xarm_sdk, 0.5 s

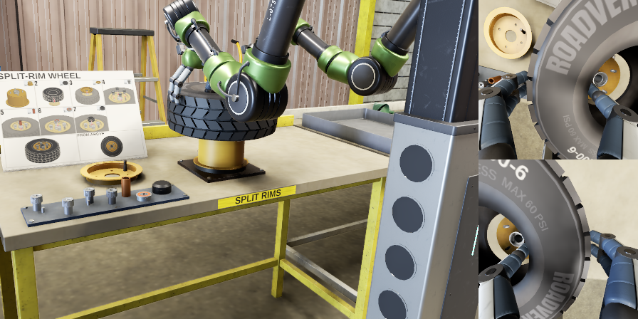R 613 -37 233, 22 3 -98, 17 -99 0, 86, tips 0 -50 145, 12 53 146, -12 53 147. L 572 194 233, 22 4 -97, 17 -99 0, 86, tips 0 51 145, 12 -52 147, -12 -52 147. Base. Camera -568 777 436, 80 -53 -29, -54 -84 5
right.set_servo_cartesian([613.4, -36.8, 232.6, 179.8, -12.7, 9.9])
right.set_gripper_position(579)
right.move_thumb(0.0, -50.0, 145.2)
right.move_index(11.5, 52.7, 146.5)
right.move_middle(-11.5, 53.4, 146.7)
left.set_servo_cartesian([571.8, 193.7, 232.7, 179.9, -12.8, 9.9])
left.set_gripper_position(579)
left.move_thumb(0.0, 51.3, 145.3)
left.move_index(11.5, -51.7, 146.7)
left.move_middle(-11.5, -51.9, 146.5)
base.move(0.0, 0.0, 0.0)

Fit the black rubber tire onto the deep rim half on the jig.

right.set_servo_cartesian([612.4, -36.7, 179.5, 179.9, -12.8, 9.8])
right.set_gripper_position(478)
right.move_thumb(0.0, -25.0, 142.6)
right.move_index(11.5, 31.6, 145.6)
right.move_middle(-11.5, 32.4, 146.5)
left.set_servo_cartesian([570.7, 192.7, 179.9, 179.7, -12.9, 10.0])
left.set_gripper_position(481)
left.move_thumb(0.0, 26.9, 143.1)
left.move_index(11.5, -30.7, 145.8)
left.move_middle(-11.5, -30.9, 145.6)
